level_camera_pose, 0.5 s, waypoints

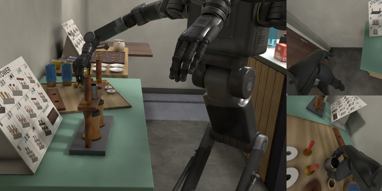R -292 458 1603, 0 100 0, -38 0 -92, 49, tips 15 14 125, 24 79 126, 7 78 126, -10 40 66, -21 40 59. L 121 183 755, 0 100 0, 69 0 72, 96, tips 15 12 123, 21 -106 124, 4 -106 125, -13 -107 122, -28 -104 102. Base. Camera 528, 1 31 95, 100 -4 0
R427614651500600500462500408049t500500500i500500500m500500500r500500500l500500500 L530546439500600500569500572096t500500500i500500500m500500500r500500500l500500500 B500500500

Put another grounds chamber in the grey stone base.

R427614651500600500462500408022t500509500i500488500m500489500r500500499
